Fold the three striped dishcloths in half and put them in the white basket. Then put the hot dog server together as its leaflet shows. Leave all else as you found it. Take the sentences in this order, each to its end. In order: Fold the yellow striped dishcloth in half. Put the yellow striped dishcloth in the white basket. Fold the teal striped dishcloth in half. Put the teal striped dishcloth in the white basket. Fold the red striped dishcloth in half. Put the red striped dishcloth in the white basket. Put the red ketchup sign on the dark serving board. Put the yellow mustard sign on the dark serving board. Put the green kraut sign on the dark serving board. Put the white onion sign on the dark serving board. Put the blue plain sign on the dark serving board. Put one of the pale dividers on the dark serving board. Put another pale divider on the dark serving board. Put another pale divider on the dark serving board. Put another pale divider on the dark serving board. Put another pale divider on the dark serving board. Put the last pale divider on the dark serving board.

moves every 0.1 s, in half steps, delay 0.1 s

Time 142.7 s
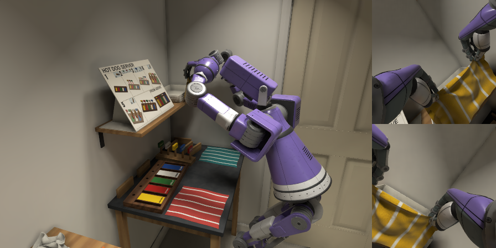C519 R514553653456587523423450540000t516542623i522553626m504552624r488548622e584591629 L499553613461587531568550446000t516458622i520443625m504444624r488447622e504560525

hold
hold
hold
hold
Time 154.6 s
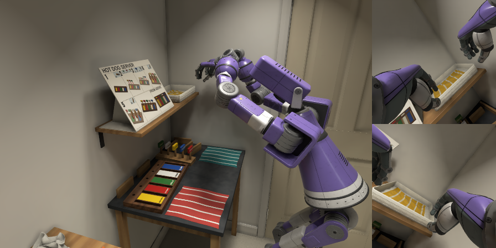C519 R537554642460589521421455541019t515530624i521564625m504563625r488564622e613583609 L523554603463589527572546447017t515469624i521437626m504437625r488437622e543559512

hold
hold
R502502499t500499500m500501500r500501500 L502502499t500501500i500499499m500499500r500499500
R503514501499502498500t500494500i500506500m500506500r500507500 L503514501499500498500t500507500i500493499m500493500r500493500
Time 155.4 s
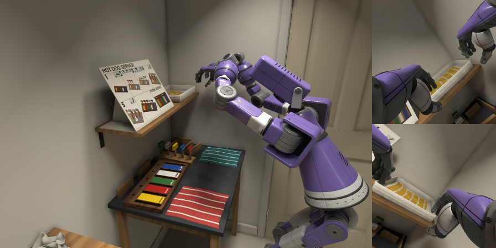C519 R539564643464591520420458543038t515521624i521573626m504573625r488573622e615591611 L524564604466591525573542445038t515480624i521427625m504427625r488427622e540564512

R518576504494506492500 L515576508494502492500r500499500
R518580504494504492500 L515580508494502492500e488530504
R518578504495504491500 L515576508494502492500
R517580502494504489500 L517578507493502490500
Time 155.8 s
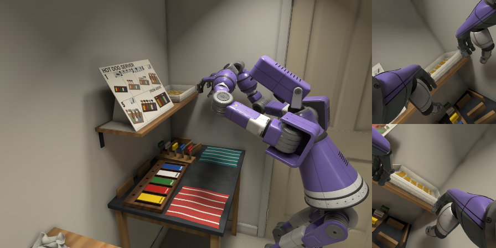C519 R543581644470594518420465548039t515520624i521574626m504574625r488574622e620604613 L528581605472594521574535443038t515480624i521427625m504427625r488426622e538571513

R518578504494502492500 L517578507495502491500
R518578504494502492500 L517580507494502492500
R517578502495502491500 L516578505494500492500
R517576502495502491500 L518576504494500492500e497532506
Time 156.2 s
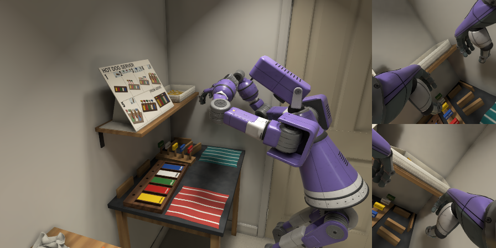C519 R547598644476596515419472551039t515520624i521574626m504574625r488574622e625615613 L532598606478596517575528440038t515480624i521427625m504427625r488426622e536580515

R518578500495502491500 L517578502494500492500e496532502
R521576500494502492500 L519576501494500494500
R521576500494500492500 L522574502496498493500
R520586499494500489500 L522584502494498492500
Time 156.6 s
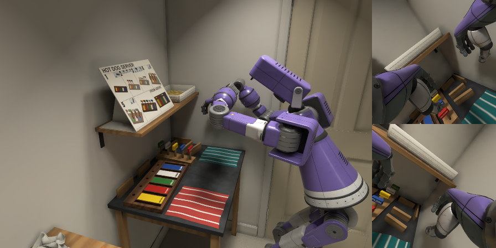C519 R552615644482598511418479553039t515520624i521574626m504574625r488574622e632625612 L537615607483598513577521440039t515480624i521427625m504427625r488426622e536588516

R521578500495502491500 L522576502494498492500
R520574499496502493500 L522576499494498492500e504534507
R521576498494500492500 L522578499494498492500e506534506
R521578498494500492500 L522578499495498491500e506536506
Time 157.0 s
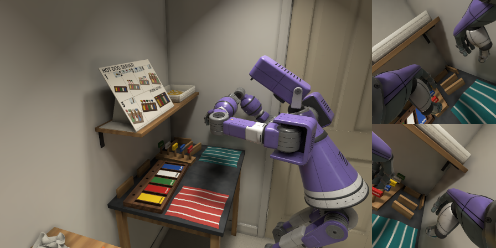C519 R557633644489599507417487554039t515520624i521574626m504574625r488574622e638634610 L542633606489599508579513440039t515480624i521427625m504427625r488426622e537597518

R518576500496500493500 L520574499496498493500
R517582498496500493500 L519580497494498494500
R517576498496500493500 L518578500494500494500
R515578499496500493500 L516578500497500495500
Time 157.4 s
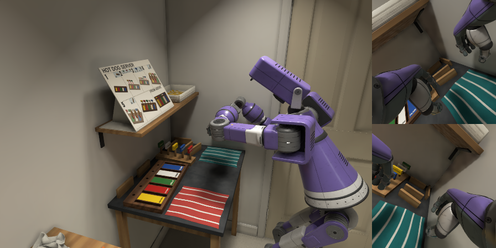C519 R561649643494600504416493554039t515520624i521574626m504574625r488574622e645641607 L546650606494600504580507441039t515480624i521427625m504427625r488426622e539606519

R513580500497500495500 L513578500497500495500
R512582498496500497500 L511582499497500495500e513536502
R511578499496502497500 L511580499496500497500
R511580499497502495500 L511580499498500496500
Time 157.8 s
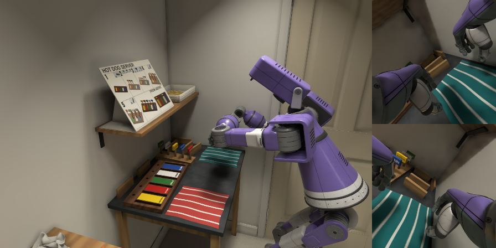C519 R563667643497600502417497555039t515520624i521574626m504574625r488574622e650646603 L549667606497600501580503441039t515480624i521427625m504427625r488426622e542614520

R509580500 L511578499498500496500
R506572499499498498500 L506572499
R505560497499498498500 L504558500499500498500e514524501
R504542498499500498500 L504542498499500498500e510514502
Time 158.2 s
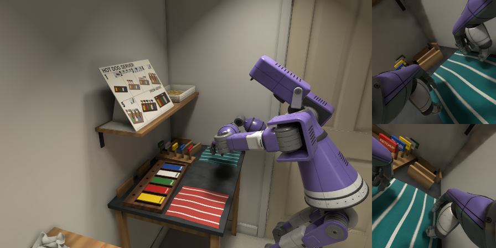C519 R565682643499600500416499554039t515520624i521574626m504574625r488574622e652650599 L550682606499600500580501441039t515480624i521427625m504427625r488426622e545622520

R503528501 L504530498
R503514501 L502516499
R502506499
hold
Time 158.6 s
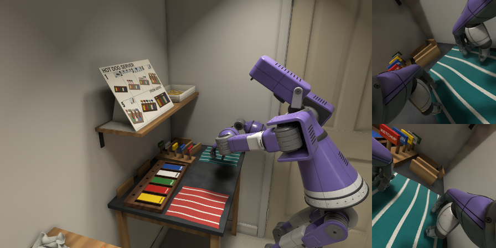C519 R566686643500600500416500555039t515520624i521574626m504574625r488574622e652651598 L551686605500600500581500441039t515480624i521427625m504427625r488426622e547624520

hold
R498502501 L498504501
R498508501 L498508501
R498512501 L498512501
R497514499499500498500 L498514501
